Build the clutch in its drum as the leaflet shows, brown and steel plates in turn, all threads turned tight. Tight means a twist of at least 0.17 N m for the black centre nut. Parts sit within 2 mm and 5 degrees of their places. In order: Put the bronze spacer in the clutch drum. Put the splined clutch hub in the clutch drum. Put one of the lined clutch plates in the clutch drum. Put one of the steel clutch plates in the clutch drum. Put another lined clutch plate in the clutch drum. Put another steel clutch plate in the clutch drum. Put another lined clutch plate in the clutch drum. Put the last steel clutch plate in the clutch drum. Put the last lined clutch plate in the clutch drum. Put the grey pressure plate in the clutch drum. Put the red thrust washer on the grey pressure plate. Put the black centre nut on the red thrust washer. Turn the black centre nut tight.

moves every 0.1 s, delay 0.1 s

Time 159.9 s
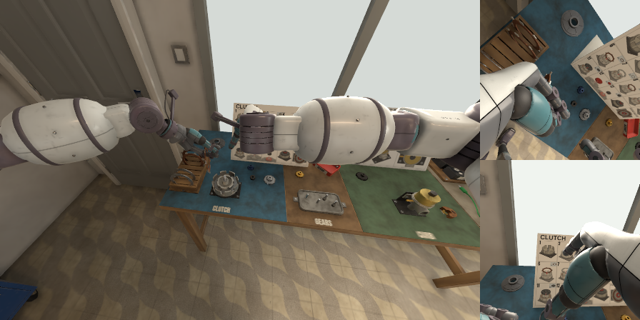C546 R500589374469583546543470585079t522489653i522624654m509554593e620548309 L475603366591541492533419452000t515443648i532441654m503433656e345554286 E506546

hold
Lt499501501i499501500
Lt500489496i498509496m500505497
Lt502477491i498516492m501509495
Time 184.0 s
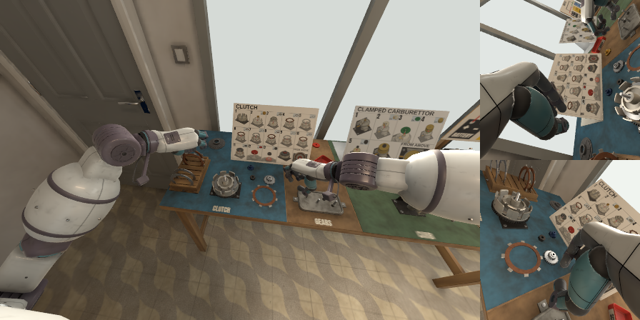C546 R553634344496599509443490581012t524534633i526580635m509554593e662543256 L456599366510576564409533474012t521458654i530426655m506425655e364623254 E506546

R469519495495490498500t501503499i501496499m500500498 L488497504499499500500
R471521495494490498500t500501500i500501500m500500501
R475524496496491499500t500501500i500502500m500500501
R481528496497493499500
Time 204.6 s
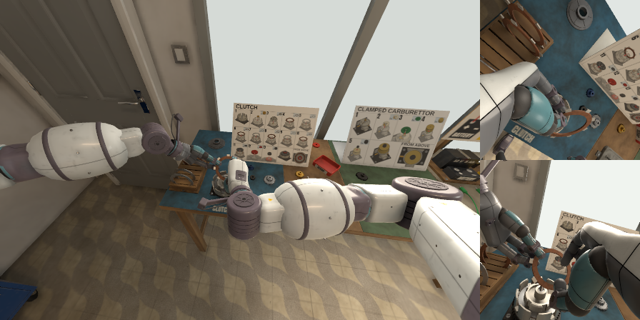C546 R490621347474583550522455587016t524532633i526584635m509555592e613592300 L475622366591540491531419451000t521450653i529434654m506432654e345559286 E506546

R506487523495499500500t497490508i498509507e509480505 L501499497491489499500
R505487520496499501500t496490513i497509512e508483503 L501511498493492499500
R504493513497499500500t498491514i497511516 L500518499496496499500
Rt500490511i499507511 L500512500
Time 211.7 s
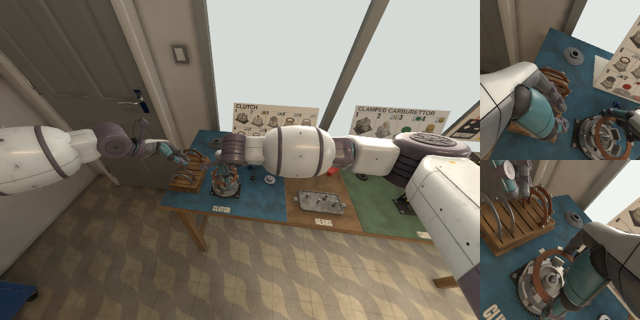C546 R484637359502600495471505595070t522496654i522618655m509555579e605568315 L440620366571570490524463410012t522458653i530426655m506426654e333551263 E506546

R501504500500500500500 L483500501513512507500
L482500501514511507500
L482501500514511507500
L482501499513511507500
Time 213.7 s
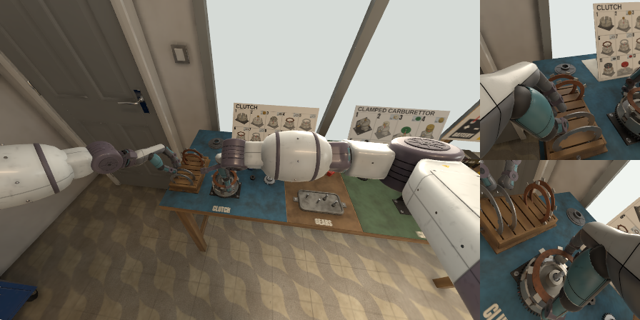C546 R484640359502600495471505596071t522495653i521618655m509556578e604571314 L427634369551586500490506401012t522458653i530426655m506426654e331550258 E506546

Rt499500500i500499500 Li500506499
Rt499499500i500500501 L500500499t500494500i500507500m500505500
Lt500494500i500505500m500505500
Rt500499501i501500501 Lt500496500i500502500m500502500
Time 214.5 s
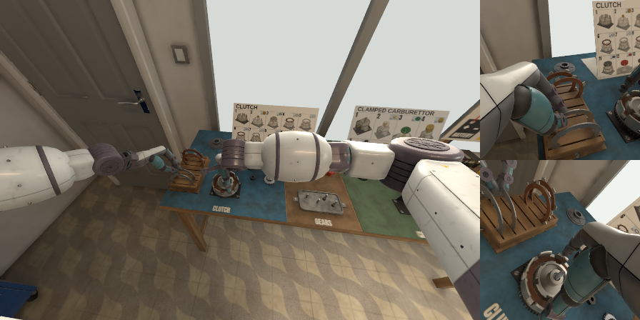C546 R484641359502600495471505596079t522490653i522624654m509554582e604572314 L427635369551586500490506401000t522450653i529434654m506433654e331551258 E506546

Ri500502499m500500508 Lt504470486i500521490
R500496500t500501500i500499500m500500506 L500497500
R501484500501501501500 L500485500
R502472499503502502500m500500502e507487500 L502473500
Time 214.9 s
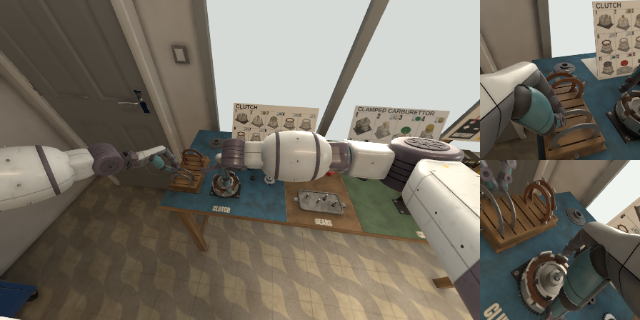C546 R484640359502600495471505596079t522489653i522623655m509554591e604571314 L427634369551586500490506401000t520450653i525434654m506433654e331551258 E506546

R505470497507504506500e515491495 L509466498499500500500
R509475495511506508500 L518465497498498499500
R512480494513507510500 L531466497495496497500
R511479496515507511500 L537470498492494496500
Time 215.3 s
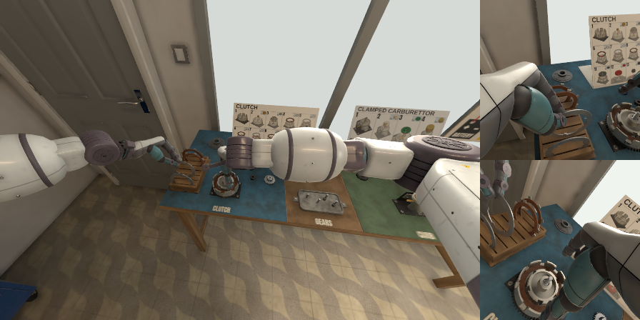C546 R486628358493600507478492597077t522490653i522622655m509554593e610569312 L432620368552586499492504400000t520450653i525434654m506434654e331548256 E506546

R511481496515507511500 L533484499488492495500
R510482495514508510500 L525497499486490493500
R509483495514507510500e514514485 L519504500485489492500e507503518
R508484495513507509500e512512486 L518504500486489493500
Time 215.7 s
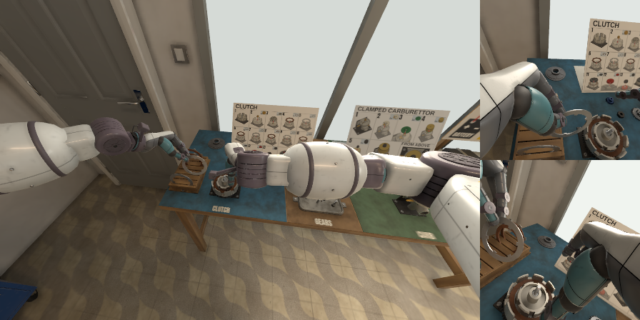C546 R490619357480594528491470595077t522490653i522622655m509554593e618574305 L445614367560580492504487401000t520450653i525434654m506434654e333550263 E506546

R507488496510505507500 L517504500486489493500
R505492498507504505500 L518505500486489493500
R502497499 L518506500485488493500
L518505500485489493500
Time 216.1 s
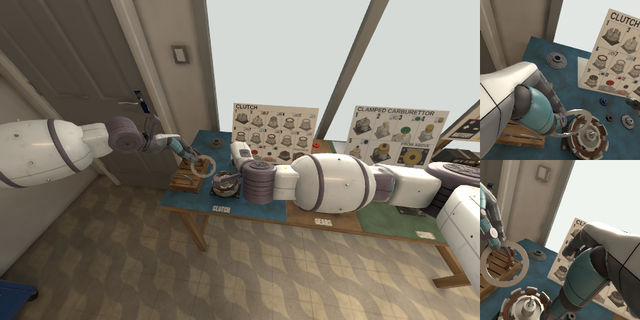C546 R492615357474587541501458591077t522490653i522622655m509554593e622579300 L453616367570571487517466407000t520450653i525434654m506434654e336551270 E506546

L518505499486489493500i503522490
L518505499486489493500
L518504499486489493500
L518505499486489493500t503470487i496518492m501510495
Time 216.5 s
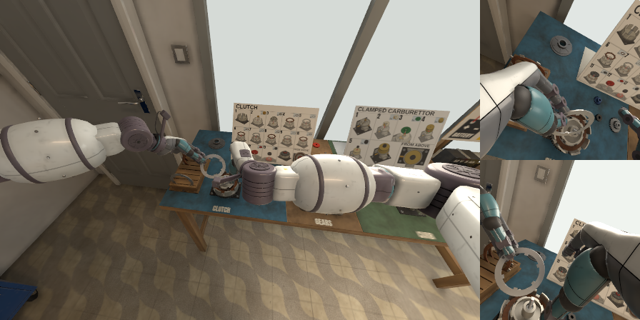C546 R492615357475587541501457590077t522490653i522622655m509554593e622579300 L461618366579560486527446420000t522450653i534435654m506433654e339554276 E506546

L519506499486489493500
L520507498485489493500
L521509498486489494500
L521511497487490494500t505470487i498520491m500511494
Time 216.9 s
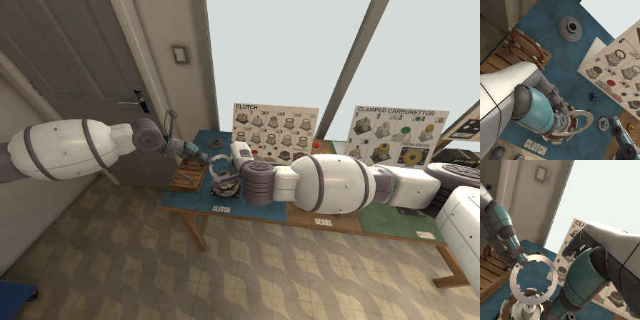C546 R492615357475587542501457590077t522490653i522622655m509554593e622579300 L469620366587548488531428438000t521450653i531434655m507432654e343557282 E506546

L517510498490492495500
L511506499494495497500e505502508
R500500500 L505502499497498499500i501521490
L502500499499499499500
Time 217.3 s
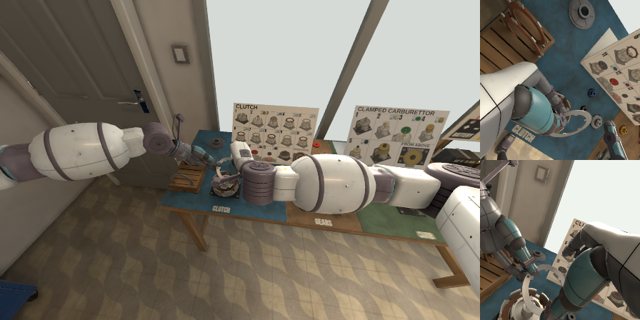C546 R492614357475587541501457590077t522490653i522622655m509554593e622579300 L475623365590542491533419451000t520450653i527434654m506433654e346560287 E506546

hold
hold
R498513503500501501500
R497526506501503502500e494517497
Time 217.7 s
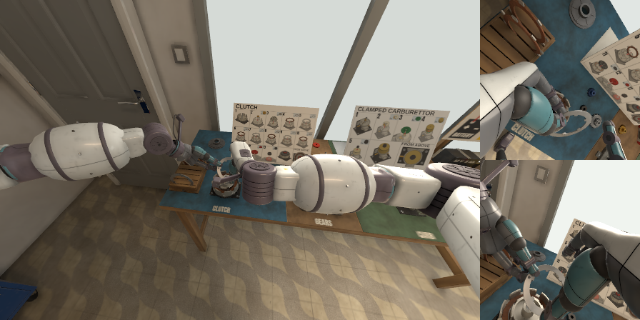C546 R492615357474587542501457590077t522490653i522622655m509554593e622579300 L476623365591541491532419451000t519450653i527434654m506433654e346560287 E506546

R496532508500503503500e492519497
R495526508501502502500e493516498
R495521507e493513499
R496515506e494508500
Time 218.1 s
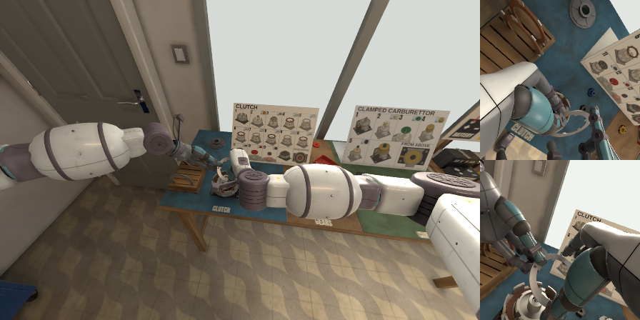C546 R490626360473586543505457590077t522490653i522622655m509554593e619586299 L476623365591541491532419451000t519450653i527434654m506433654e346560287 E506546

R497508504
Lt508470486i502521490
Ri499506498
hold
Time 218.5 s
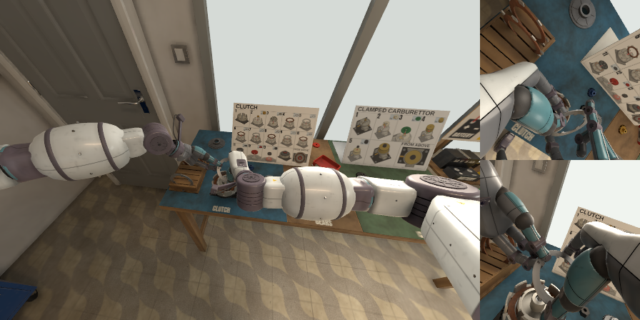C546 R489629362473586543506456590078t522490653i522623655m509554593e617588299 L476623365591541491532419451000t520450653i529434654m506434653e346560287 E506546

R500500500499500501500i499506498
R500501500498500503500 Li499520491m501509496
R500502500498500505500
R500502500498500505500i500499500
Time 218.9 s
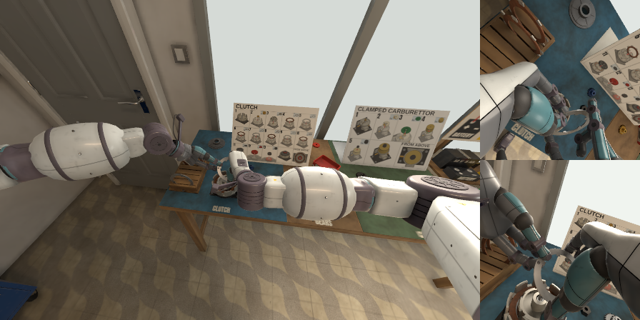C546 R489629361471586542507458591081t522490653i521629653m509554593e618589299 L476623365591541491532419451000t522450653i533435654m506433654e346560287 E506546

R500501500498500504500 Li495518492m500510495
Ri501497501
R500501499499500501500
Lt506471487i499522490
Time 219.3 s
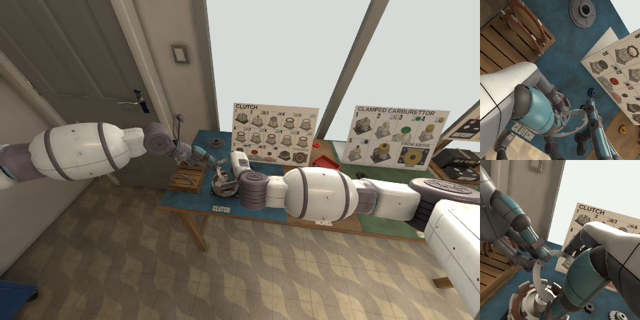C546 R489630361467585540509460591079t522490653i522624654m509554593e619590297 L476623365591541491532419451000t521449652i529433655m506433654e346560287 E506546

Rt500506501i499500500
Rt500508501
Li494519491
Rt499505500
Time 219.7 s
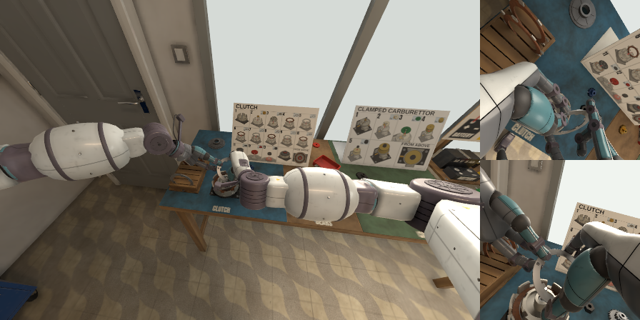C546 R489629361467585540509461591073t522496654i521625654m509554593e619590297 L476623365591541491532419452000t523450653i535434655m506433654e346560287 E506546

Rt500499500
Rt500504501i500494502m500500499 Li502523489
Rt501510502i501489503m500500496
Rt500515501i501485503
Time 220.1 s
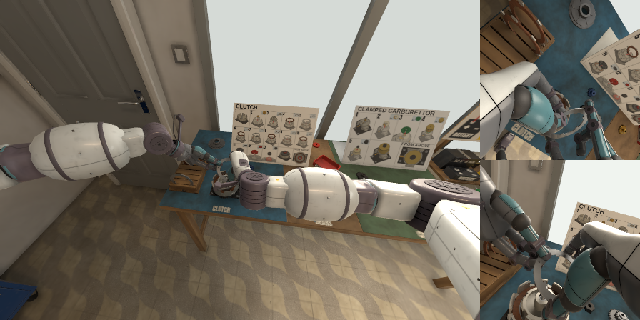C546 R489630361467586540509461592070t521498654i521623655m509554592e619590297 L476623365591541491532419451000t523450653i527433655m506435653e346560287 E506546

Rm500500496
Rm500500496 Lt502470487i500522490m501507497
Rt501512501m500500496
Rm500500496 Li501523490
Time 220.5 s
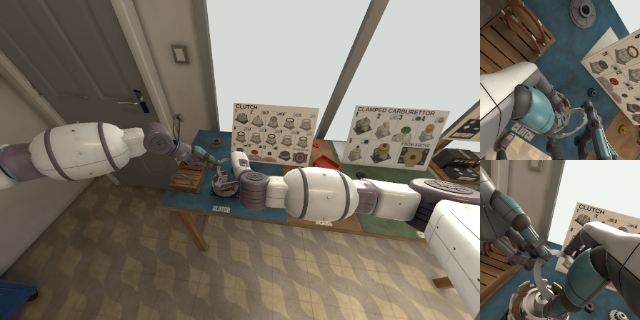C546 R489630361467585540509461591067t521500654i522620656m509554586e619590297 L476623365591541491532419451000t523450653i525433654m506435653e346560287 E506546

Rm500500496 Li504524489m500507496
Rt500506501i500494501m500500499
Rt499500500i500499500m500500502 Lt501471487i500523489
Rt500499500i500501500m500500503
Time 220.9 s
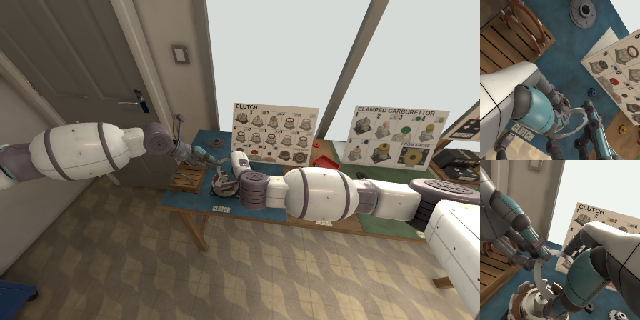C546 R489630361467585540509461591067t521499654i522620655m509554583e619590297 L476623365591541491532419452000t524450653i529433655m505435653e346560287 E506546

hold
Rt500499500i501500500
Rt500499500i500499500
Rt500495500i500504499 Lt501471487i501524489
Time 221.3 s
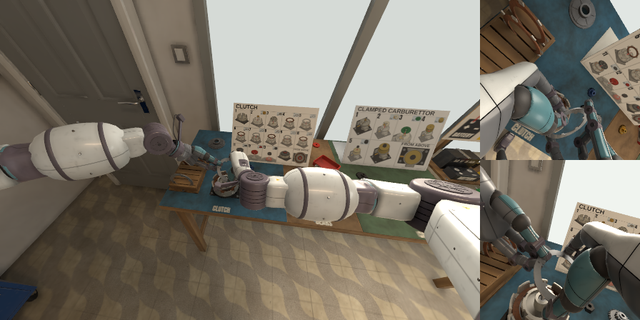C546 R489630361467585540509461591070t521497653i522622655m509554585e619590297 L476623365591541491532419451000t523449653i527433655m505435653e346560287 E506546

Rt501492499i500507498m500500504
Rt501493499i500509497m500500505
Rt501497500i500506498m500500505 Lt500471487i497521490
Ri500505498m500500504
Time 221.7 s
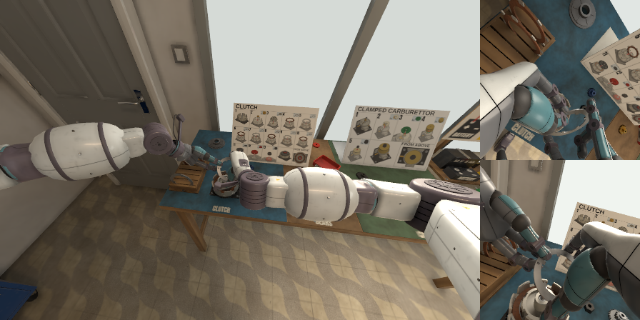C546 R489630361467585540509461591081t522489652i522628653m509554590e619590297 L476623365591541491532419451000t523450653i533434655m505434654e346560287 E506546

Rt500501500 Li494517492
Li491510495m501512494
Ri499502499 Lt504470486i492513494
Ri499500500 Lt506471487i497518492
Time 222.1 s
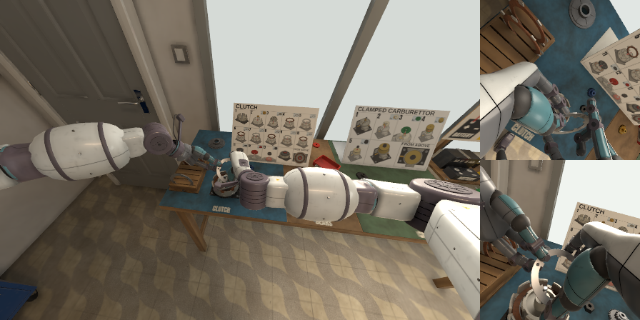C546 R489630361467585540509461592081t522490653i522629653m509554593e619590297 L476623365591541491532419451000t518450653i532435654m505431654e346560287 E506546

Ri500498500
Ri500498501
hold
Lt507470487i494515493
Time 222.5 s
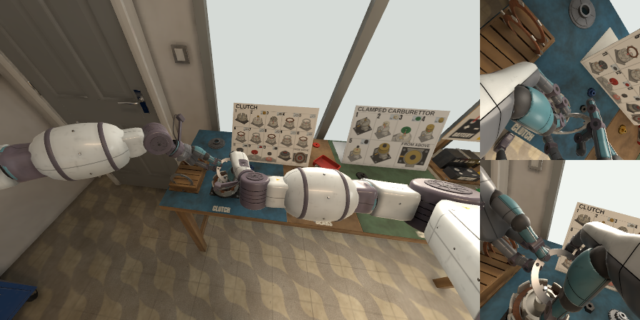C546 R489630361467586540509461592080t522489653i521627653m509554593e619590297 L476623365591541491532419451000t519450653i535437654m505431654e346560287 E506546

hold
Lt508470487i494516492
Li496518491
hold
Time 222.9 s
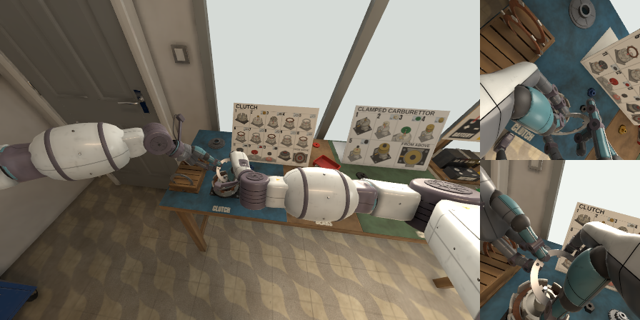C546 R489630361467585540509461592080t522490653i521627654m509554593e619590297 L476623365591541491532419451000t518450652i530435654m504431654e346560287 E506546

hold
hold
hold
Lt509470487m502513494
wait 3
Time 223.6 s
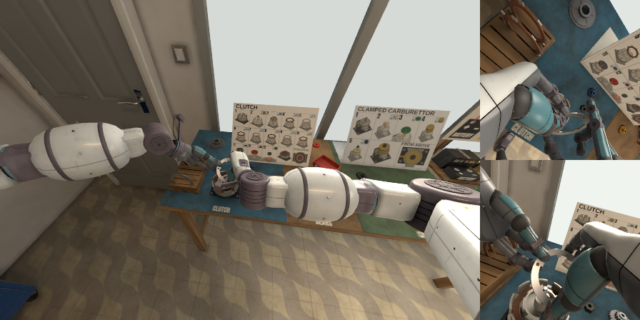C546 R489630361467585540509461592080t522490653i521627654m509554593e619590297 L476623365591541491532419451000t519450653i532436654m505431654e346560287 E506546

hold
Lt510470487i497519491
hold
hold
hold
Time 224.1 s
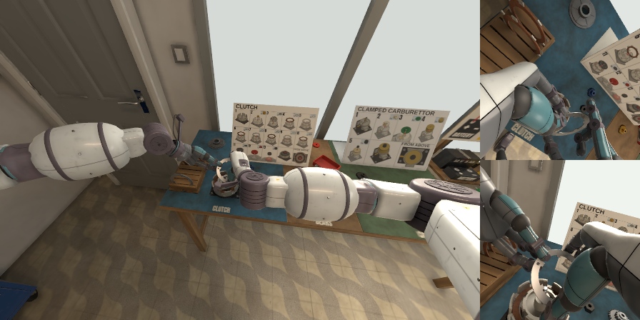C546 R489630361467585540509461592080t522490653i521627654m509554593e619590297 L476623365591541491532419451000t520450653i529435654m505433654e346560287 E506546

hold
hold
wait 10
Lt511470486
hold
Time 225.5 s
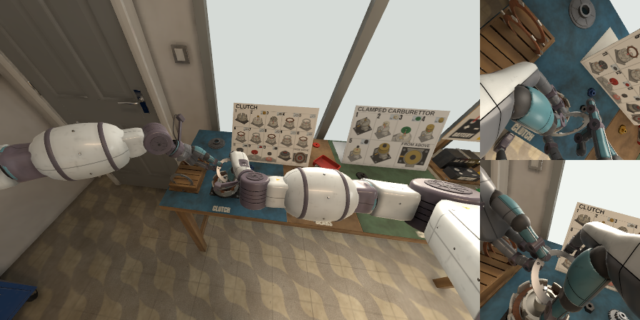C546 R489630361467585540509461592080t522490653i521627654m509554593e619590297 L476623365591541491532419451000t520450653i528435654m505433654e346560287 E506546

hold
hold
hold
hold
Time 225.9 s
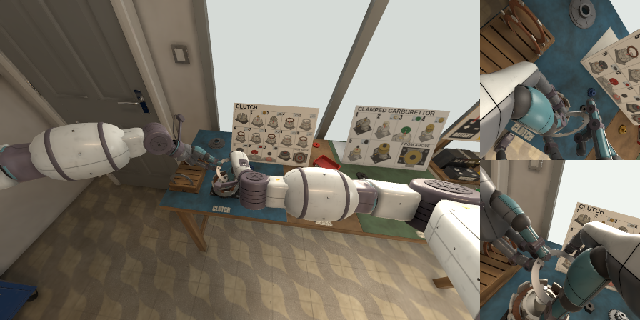C546 R489630361467585540509461592080t522490653i521627654m509554593e619590297 L476623365591541491532419451000t521450653i528435654m505434654e346560287 E506546

hold
hold
hold
hold
hold
hold
hold
hold
hold
hold
hold
Lt508470487
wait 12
R499500499499503501500
R499500497498506502500t500505501i500495501
R499500497498506501500t500508501i500492501
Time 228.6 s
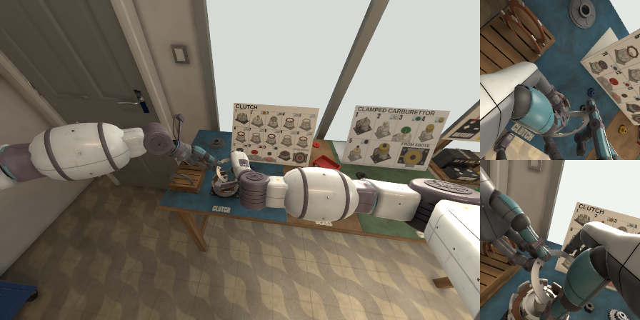C546 R489630361467586540510461592080t522490653i521627654m509554593e619590297 L476623365591541491532419451000t521451653i528435654m505434654e346560287 E506546

R499500499499505501500i500493501
Rt500505500i500495500
Rt500502501i500498501
R500499500t500508502i500493502m500500497 L500500500
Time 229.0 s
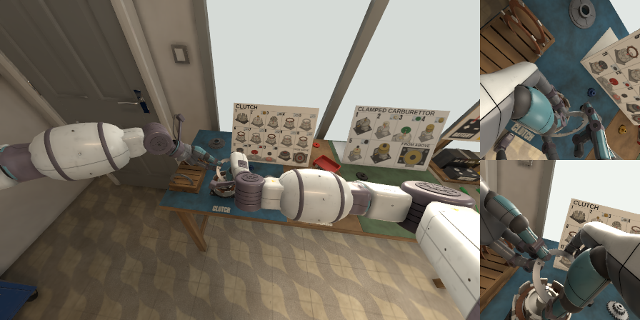C546 R489630360468586540517463591070t521496653i522619655m509554593e616593297 L476623365591541491532419451000t521451653i528435654m505434654e346560287 E506546

Rt501514502i500487502m500499496
Rt501515502i500486502m500500496
Rm500500496
Ri500489501m500500496
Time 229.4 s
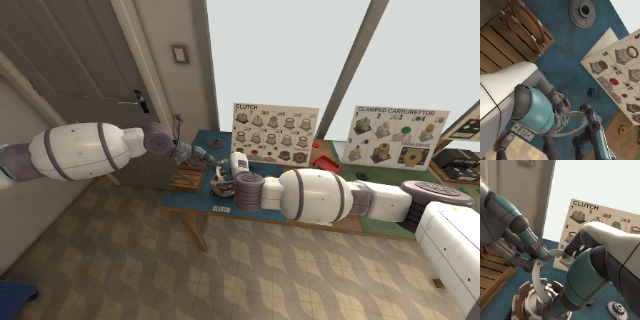C546 R489630360468586541517463591068t521497654i521616656m509553589e616593298 L476623365591541491532419451000t521451653i528435654m505434654e346560287 E506546

Rm500500496
Rm500500496
hold
Rt502515502m500500496 Lt506477491i500515494m501508496
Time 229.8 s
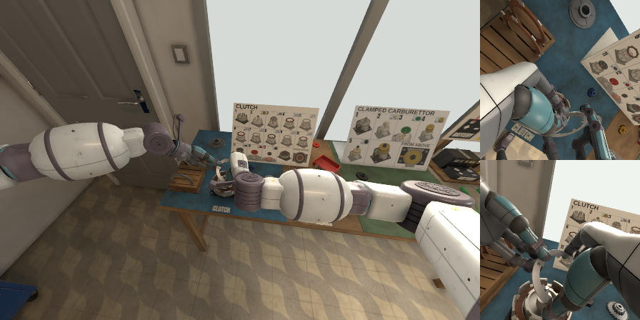C546 R488630360468586540517463591067t521497654i521615655m509554584e616593298 L476623365591541491532419451000t521451653i528435654m505434654e346560287 E506546

Lt502492498i500505498m500503499
Lt500501500i501500500m500499500
R500500500m500502498 Li500499500
Lm500499500
